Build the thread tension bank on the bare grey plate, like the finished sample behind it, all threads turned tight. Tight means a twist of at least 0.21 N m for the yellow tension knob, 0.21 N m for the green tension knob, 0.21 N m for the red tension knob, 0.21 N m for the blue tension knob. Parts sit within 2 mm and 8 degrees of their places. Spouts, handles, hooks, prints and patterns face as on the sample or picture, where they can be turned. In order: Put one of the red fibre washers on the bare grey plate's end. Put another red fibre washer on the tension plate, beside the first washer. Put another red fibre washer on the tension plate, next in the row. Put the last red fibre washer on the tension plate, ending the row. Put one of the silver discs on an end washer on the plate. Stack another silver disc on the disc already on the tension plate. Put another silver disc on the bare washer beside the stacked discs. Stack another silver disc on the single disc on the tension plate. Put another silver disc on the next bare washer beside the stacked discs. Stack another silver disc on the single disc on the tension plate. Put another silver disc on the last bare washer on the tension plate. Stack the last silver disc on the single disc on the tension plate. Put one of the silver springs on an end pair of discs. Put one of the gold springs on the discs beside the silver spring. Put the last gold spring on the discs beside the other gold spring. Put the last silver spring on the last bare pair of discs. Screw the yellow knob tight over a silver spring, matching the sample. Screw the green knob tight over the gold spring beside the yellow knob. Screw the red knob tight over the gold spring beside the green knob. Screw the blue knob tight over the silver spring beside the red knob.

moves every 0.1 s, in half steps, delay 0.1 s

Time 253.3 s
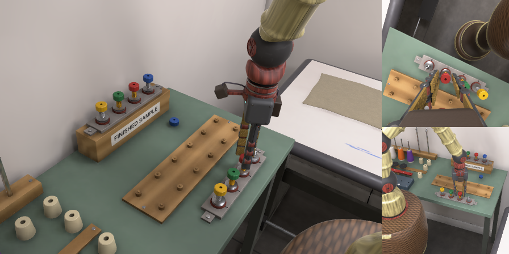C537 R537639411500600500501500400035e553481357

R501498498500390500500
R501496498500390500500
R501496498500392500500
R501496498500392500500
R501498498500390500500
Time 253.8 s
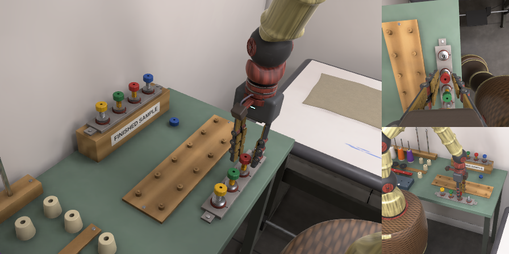C537 R537639411500600500586500450035e553481357

R501498498500390500500
R501496498500390500500
R501496498500390500500
R499496497500390500500
R499496497500390500500
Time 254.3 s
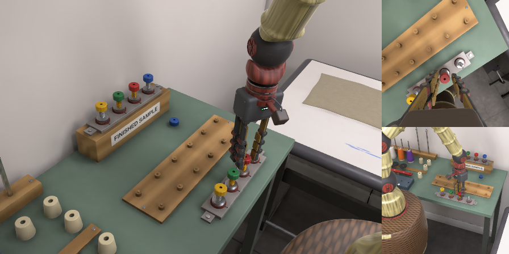C537 R537639411500600500587500549035e553481358

R499496497500390500500
R501498498500392500500
R501498498500392500500
R499496497500390500500
R499496496500390500500
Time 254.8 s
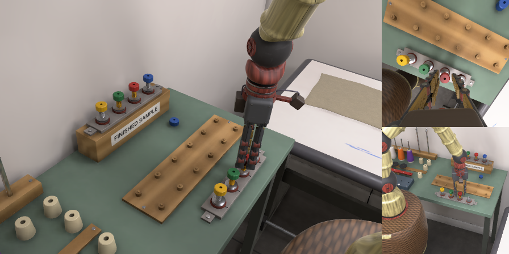C537 R537639411500600500491500600035e553481358

R501496496500390500500
R501496496500390500500
R501496498500390500500
R501498498500390500486
R501498496500390500500
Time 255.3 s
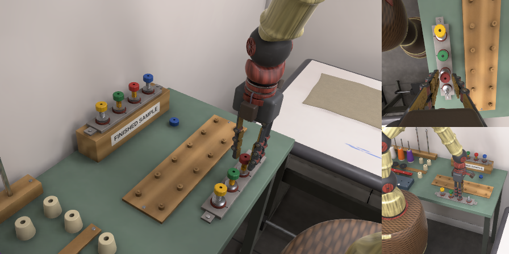C537 R537639411500600500414500552035e553481358

R499496496500398500500
R499496496500436500500
R501496498500476500500
R501498498502508501500
R501498498502528501500
